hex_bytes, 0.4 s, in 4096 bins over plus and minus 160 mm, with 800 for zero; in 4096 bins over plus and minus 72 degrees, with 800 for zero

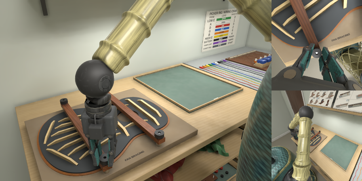R -97 413 432, 0 100 0, 100 0 -9, 27. Base. Camera 501, -1 45 90, 100 2 0

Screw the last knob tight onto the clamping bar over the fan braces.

7FF8008057FD7FB68FA08800800800
